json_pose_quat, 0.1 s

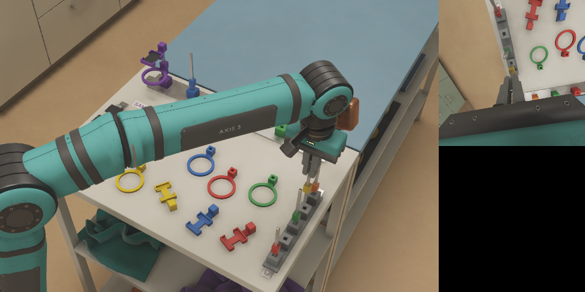R 708 -170 164, 1 0 -100, -36 93 0, 5. Camera 101 -671 1089, 40 54 -74, 80 -60 -1
{"arm": {"position": [0.708, -0.170, 0.164], "rotation": [0.003, -0.184, 0.983, -0.001], "gripper": 0.005}}

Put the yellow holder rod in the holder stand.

{"arm": {"position": [0.716, -0.123, 0.184], "rotation": [0.002, -0.184, 0.983, 0.000], "gripper": 0.000}}
